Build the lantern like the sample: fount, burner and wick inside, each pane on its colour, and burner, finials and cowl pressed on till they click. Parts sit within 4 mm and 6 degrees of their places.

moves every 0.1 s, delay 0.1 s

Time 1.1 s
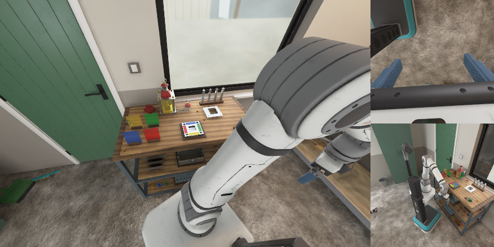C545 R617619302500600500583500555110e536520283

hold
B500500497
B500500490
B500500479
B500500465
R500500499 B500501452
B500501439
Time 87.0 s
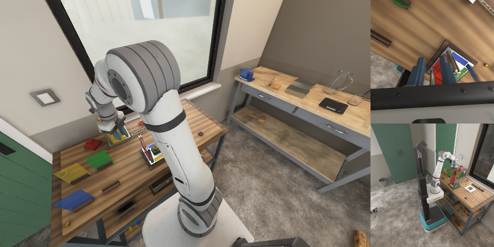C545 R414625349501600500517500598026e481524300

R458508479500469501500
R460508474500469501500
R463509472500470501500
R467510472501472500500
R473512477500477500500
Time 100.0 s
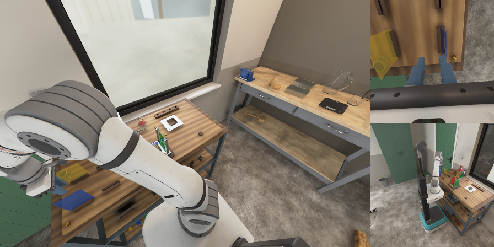C545 R375636291500600500560500420026e456533283

R508505489
R510510487
R509515488
R505519493500499500500
R502519497
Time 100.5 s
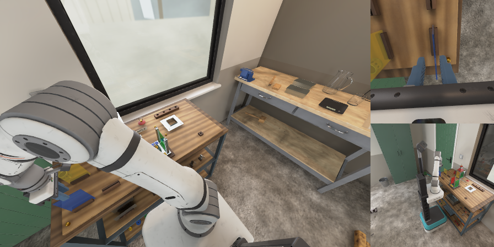C545 R379641286500600500560500420026e457533281

R501516500
R500510500500500500475
R500505500
R500502500
hold
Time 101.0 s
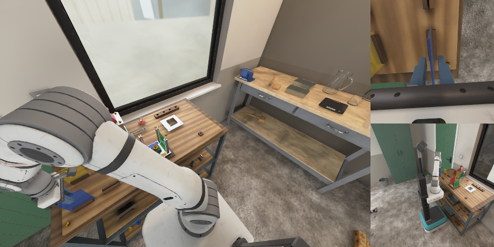C545 R379648285500600500560500420015e454535281

hold
hold
hold
hold
R500492500
R500483500
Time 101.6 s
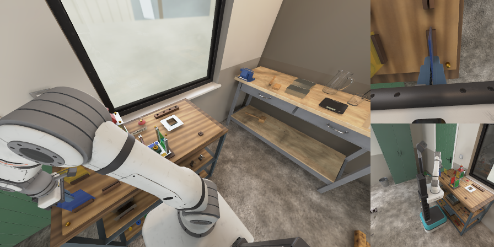C545 R379648285500600500560500420003e454535281

R502476502
R505473505
R513471516
R522470527
R530471537
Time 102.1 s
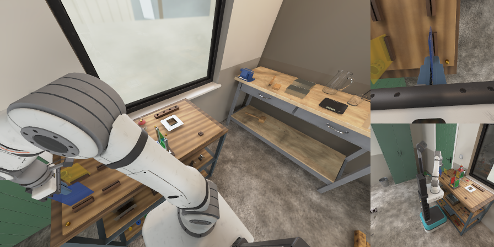C545 R383634290500600500560500420003e461530282

R534473542
R535475544
R536476544
R536476544
R536475544
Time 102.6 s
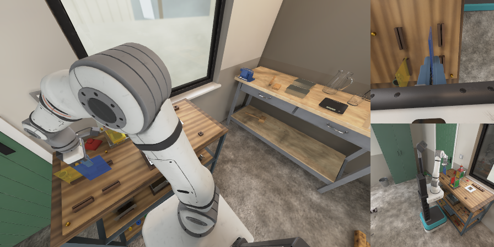C545 R401620313500600500560500420003e479522287

R536475544
R535475545
R535476545
R536476545
R536476545
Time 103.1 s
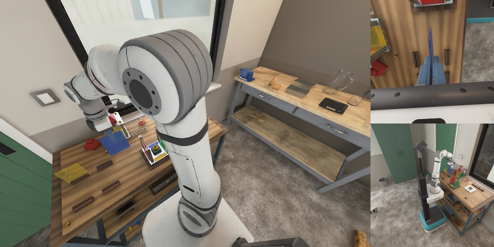C545 R420607337500600500560500420003e493519288

R536478545
R536482546
R536487545500501499500
R532498539
R525509531
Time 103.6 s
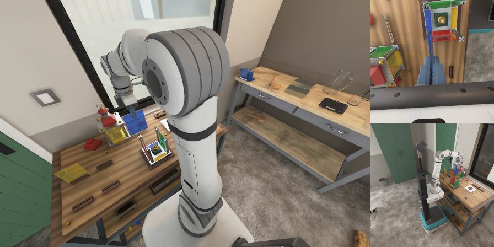C545 R439598360500600499560500420003e498518292

R514516519
R506517509501500500500
R502512503
R501507500
R500503500
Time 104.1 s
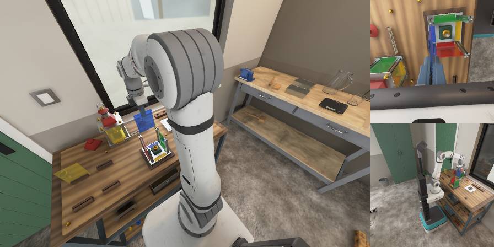C545 R445605368500600500560500420003e497519296

hold
hold
hold
R500504499
R500509499
R500509499
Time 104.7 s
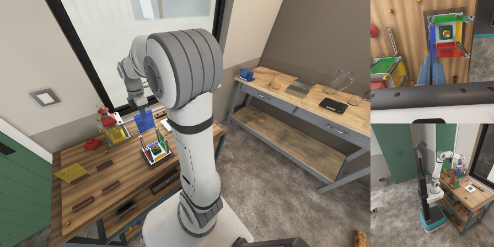C545 R445606367500600500560500420003e497519296

R500506500
R500504500
R500504500
R500504500
R500504500
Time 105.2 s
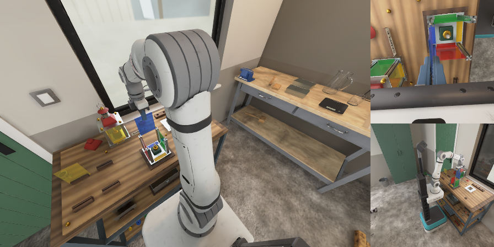C545 R445610367500600500560500420003e496520297

hold
hold
hold
R500507500
R500517500
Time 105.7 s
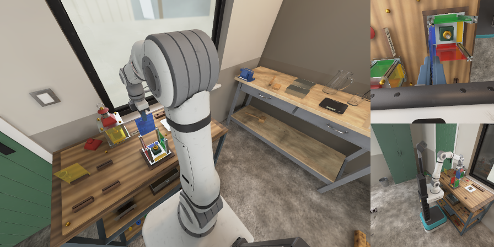C545 R445611367500600500560500420003e496520297

R501527500
R501534500
R500541500
R500545499
R500538499
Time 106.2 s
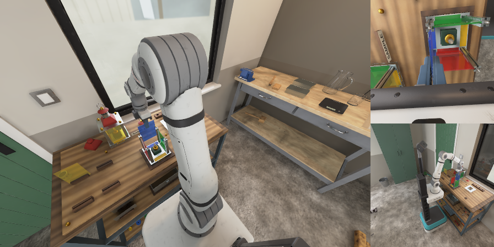C545 R445627368500600500560500420003e492522303

R500526500
R500516500
R500511500
R500507500
R500505500
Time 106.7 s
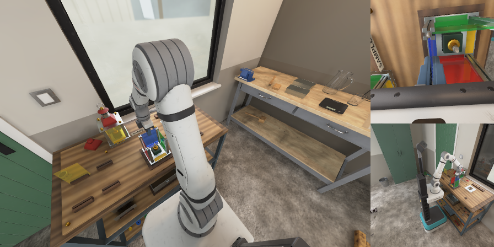C545 R445641367500600500560500420003e488525309

hold
hold
R501500500500500499513
hold
hold
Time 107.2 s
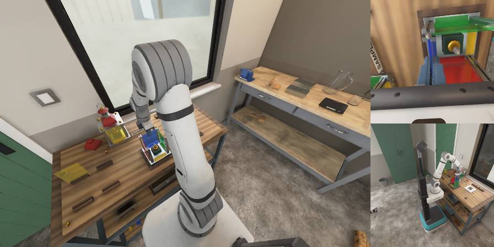C545 R445642367501600500560500420005e487525309

hold
R500498499
R500491499
R500482500500499500510
R500468501
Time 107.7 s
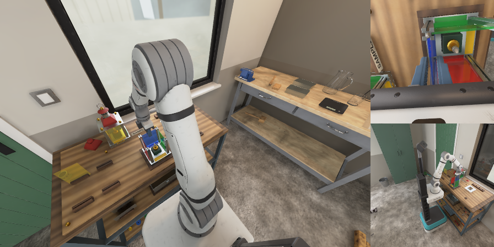C545 R445640367501600500560500420020e488525309

R500456500
R500446499
R499441498
R496440497
R493440493499501500500
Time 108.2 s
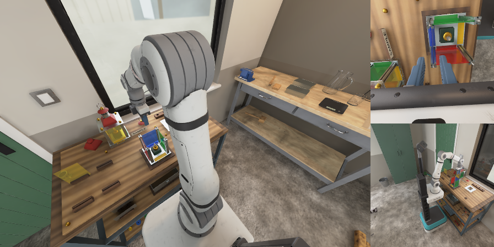C545 R444613367501600500560500420026e495520299

R487443487
R481447480500500500500
R472458471
R465470463
R460483459
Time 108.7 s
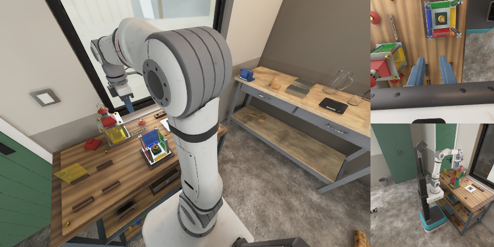C545 R434586356501600500560500420026e498518291

R457493457
R454499458
R452501460499500501500
R449501463
R447501466
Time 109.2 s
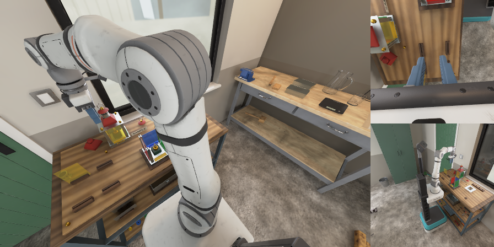C545 R411582334501600500560500420026e492519288

R445502470
R444503473
R443505477
R443509479
R446520481500500501500
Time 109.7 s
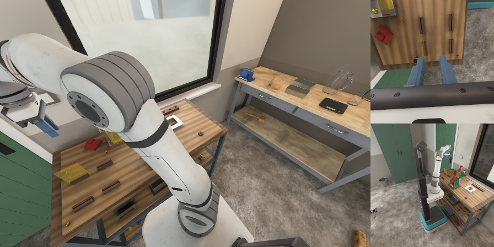C545 R381583319501600500560499420026e471526290

R453533484
R465546488
R475554492
R485559495
R491560497
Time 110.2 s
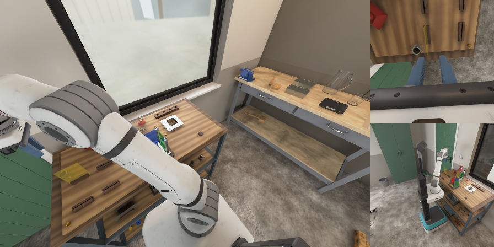C545 R361605312501600500560500420026e452537291

R496557499
R499552500
R501541500
R501529500
R501518500
